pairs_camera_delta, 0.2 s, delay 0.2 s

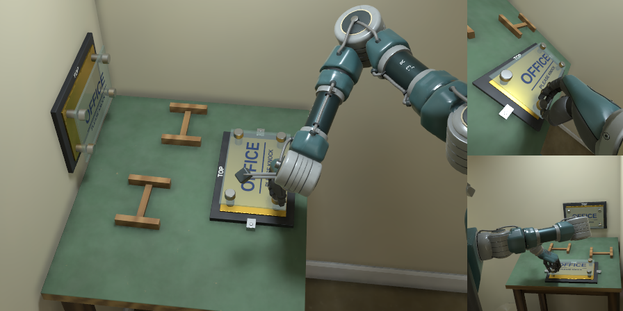R 98 92 1299, -2 69 73, -3 -73 69, 13, tips 8 33 123, 26 61 125, 7 61 125, -10 43 56, -22 42 51. Base. Camera 1919, 1 -68 -73

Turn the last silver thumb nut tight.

position x=+0 y=+1 z=+0 rotation rx=-0.2 ry=+7.6 rz=+7.3 grip=-13 thumb thumb_x=+19 thumb_y=+33 thumb_z=-16 index index_x=-5 index_y=-18 index_z=-8 middle middle_x=-1 middle_y=-18 middle_z=-9 ring ring_x=+0 ring_y=+0 ring_z=+0 little little_x=+0 little_y=+0 little_z=+0 | base forward=+0 left=+0 turn_left=+0.0
